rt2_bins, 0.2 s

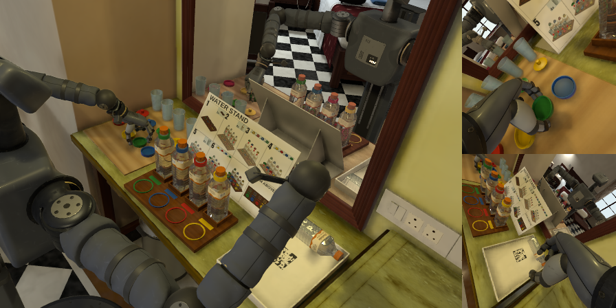R 442 -501 312, 0 0 -100, 82 57 0, 24, tips 15 20 124, 15 74 126, 6 44 74, -10 40 66, -22 39 60. L 550 274 22, 0 1 -100, -94 35 0, 53, tips 15 -12 125, 24 -80 126, 6 -81 125, -10 -40 66, -22 -39 60. Base. Camera -126 -820 966, 59 53 -62, 71 -70 7

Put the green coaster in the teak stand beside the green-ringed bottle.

0 128 128 128 128 128 128 192 128 128 128 128 128 128 128 128 128 128 128 128 128 128 128 128 128 128 128 128 128 125 128 124 128 128 129 128 128 127 128 128 128 128 128 128 128 128 128 128
